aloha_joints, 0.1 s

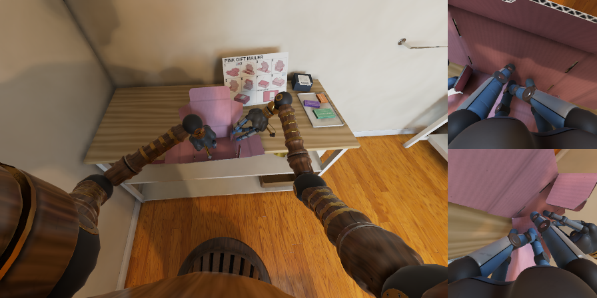R joints 6 38 -20 67 55 -100 -82, 743 9 860, -16 64 -75, -18 73 66, 0, tips 0 26 161, 32 5 190, -1 32 189, -32 3 189. L joints 60 44 -94 113 34 -86 32, 660 176 829, 34 -9 -94, -90 26 -35, 0, tips 0 -28 160, 30 -6 189, -1 -37 190, -27 -3 189. Torso joints 374. Base. Head 8 55. Camera 105 10 1608, 57 8 -82, 14 -99 0
[1.050, 0.767, -1.641, 1.965, 0.592, -1.503, 0.555, 0.00, 0.000, -0.028, 0.160, 0.030, -0.006, 0.189, -0.001, -0.037, 0.190, -0.027, -0.003, 0.189, 0.101, 0.655, -0.350, 1.176, 0.956, -1.748, -1.435, 0.00, 0.000, 0.026, 0.161, 0.032, 0.005, 0.190, -0.001, 0.032, 0.189, -0.032, 0.003, 0.189, 0.374, 0.000, 0.000, 0.000, 0.140, 0.959]

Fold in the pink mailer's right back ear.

[1.049, 0.762, -1.644, 1.941, 0.601, -1.486, 0.541, 0.00, 0.000, -0.030, 0.158, 0.037, -0.002, 0.191, -0.001, -0.034, 0.190, -0.044, 0.000, 0.192, 0.080, 0.624, -0.353, 1.234, 0.955, -1.749, -1.390, 0.00, 0.000, 0.030, 0.158, 0.032, 0.005, 0.189, 0.000, 0.030, 0.189, -0.032, 0.003, 0.189, 0.373, 0.000, 0.000, 0.000, 0.143, 0.959]
